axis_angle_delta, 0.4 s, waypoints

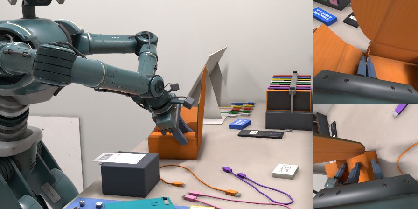R 513 -106 73, 36 53 -77, -1 -82 -57, 34. L 511 106 30, 77 -1 -64, -1 -100 0, 2. Base. Camera 659 -1480 432, -16 97 -19, 99 15 -3

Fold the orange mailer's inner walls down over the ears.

right position: 0.1 1.0 -1.4; rotation: -0.90 -0.40 -0.16 29.9; gripper: 3.2
left position: -0.1 -0.1 -0.8; rotation: 0.01 -1.00 -0.02 2.3; gripper: 0.0
base: 0.0 0.0 0.0
